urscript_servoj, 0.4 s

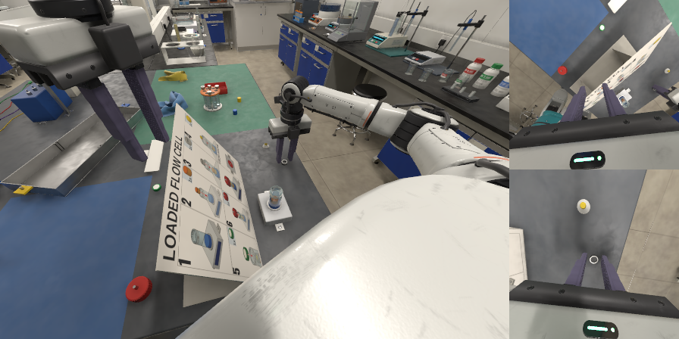R joints 53 63 -53 86 -106 92 -140, 472 -438 826, 0 0 -100, -38 -93 0, 35. L joints 115 1 -85 71 -68 103 -75, 430 -49 1114, 0 0 -100, 52 -86 0, 41. Torso joints 341. Base. Camera 134 -47 1309, 54 -40 -74, -60 -80 0
servoj([0.9230, 1.0999, -0.9269, 1.5046, -1.8519, 1.6056, -2.4470]) # right
rq_move(185) # right
servoj([2.0093, 0.0112, -1.4807, 1.2308, -1.1782, 1.7949, -1.3153]) # left
rq_move(173) # left
set_torso([0.341])
set_base([0.000, 0.000, 0.0000])

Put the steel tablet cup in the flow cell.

servoj([0.9100, 1.0990, -0.9309, 1.5022, -1.8561, 1.5865, -2.4481]) # right
rq_move(219) # right
set_base([0.000, 0.000, -0.0005])
